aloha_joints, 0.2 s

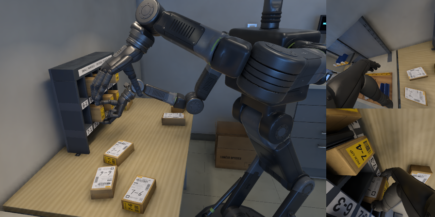R joints 20 11 15 91 24 -64 158, 608 -368 968, 100 10 0, 0 -1 -100, 73, tips 15 4 124, 24 92 125, 6 92 125, -10 43 56, -22 41 51. L joints 96 27 -74 87 -118 89 -123, 566 94 1203, 0 0 -100, -100 0 0, 96, tips 15 12 123, 21 -106 124, 4 -106 125, -13 -107 122, -28 -104 102. Torso joints 383. Base. Camera 641 686 1412, -30 -87 -40, -94 33 -3
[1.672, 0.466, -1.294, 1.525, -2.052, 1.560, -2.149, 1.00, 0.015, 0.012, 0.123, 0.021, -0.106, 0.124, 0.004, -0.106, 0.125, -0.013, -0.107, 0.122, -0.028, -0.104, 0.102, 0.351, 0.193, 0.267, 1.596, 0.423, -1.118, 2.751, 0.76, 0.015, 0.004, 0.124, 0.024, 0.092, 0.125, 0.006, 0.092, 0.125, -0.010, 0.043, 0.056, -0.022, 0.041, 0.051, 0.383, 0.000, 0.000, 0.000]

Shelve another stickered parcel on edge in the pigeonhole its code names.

[1.673, 0.466, -1.294, 1.526, -2.052, 1.561, -2.148, 1.00, 0.015, 0.012, 0.123, 0.021, -0.106, 0.124, 0.004, -0.106, 0.125, -0.013, -0.107, 0.122, -0.028, -0.104, 0.102, 0.348, 0.190, 0.267, 1.594, 0.420, -1.110, 2.749, 0.78, 0.015, 0.003, 0.124, 0.024, 0.094, 0.125, 0.006, 0.094, 0.125, -0.011, 0.042, 0.056, -0.021, 0.041, 0.051, 0.383, 0.000, 0.000, 0.000]
